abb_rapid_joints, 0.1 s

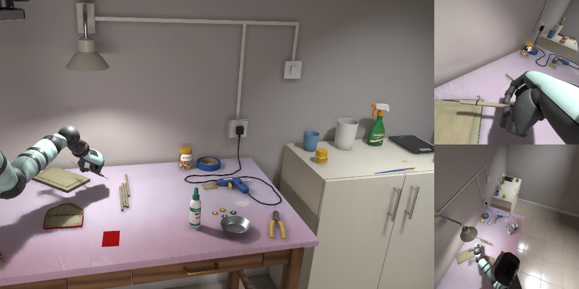R joints -28 30 72 26 -65 26, 609 273 81, 2 35 -94, 95 -30 -9, 0, tips 16 36 108, 21 53 109, 5 44 68, -12 41 61, -27 38 54. Torso joints 272. Base. Camera -349 -1028 860, 75 54 -38, 60 -80 6
MoveAbsJ [-27.9,30.1,72.0,25.8,-64.5,25.7], vmax, fine, tool0;
g_MoveTo 0.0;
Set_thumb [15.7,35.6,108.0];
Set_index [21.4,52.8,109.2];
Set_middle [5.0,43.8,67.6];
Set_ring [-11.5,41.1,60.7];
Set_little [-27.3,38.5,54.4];
Set_torso [271.8];
Set_base [0.0,0.0,0.0];

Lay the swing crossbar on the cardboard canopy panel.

MoveAbsJ [-31.9,33.3,67.4,25.3,-63.2,26.8], vmax, fine, tool0;
Set_thumb [15.8,38.3,106.3];
Set_index [21.4,50.8,108.0];
Set_middle [5.0,43.8,67.7];
Set_ring [-11.5,41.0,60.8];
Set_little [-27.1,38.6,54.4];
Set_base [0.3,0.0,0.0];
